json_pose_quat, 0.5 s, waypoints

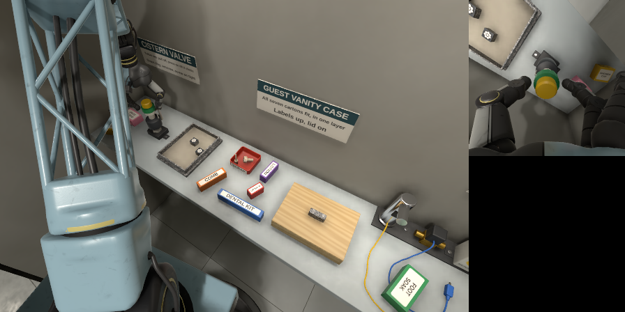R 622 467 156, 0 0 -100, -41 91 0, 60, tips 0 -43 176, 30 124 157, 0 40 178, -30 124 157. Camera 102 -169 745, 55 29 -78, 41 -91 -5
{"arm": {"position": [0.622, 0.467, 0.156], "rotation": [0.001, -0.212, 0.977, 0.001], "gripper": 0.060, "thumb": [0.000, -0.043, 0.176], "index": [0.030, 0.124, 0.157], "middle": [0.000, 0.040, 0.178], "ring": [-0.030, 0.124, 0.157]}}

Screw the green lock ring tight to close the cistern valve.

{"arm": {"position": [0.622, 0.466, 0.157], "rotation": [0.002, -0.386, 0.922, 0.000], "gripper": 0.033, "thumb": [0.000, -0.035, 0.176], "middle": [0.000, 0.031, 0.178], "ring": [-0.030, 0.124, 0.158]}}
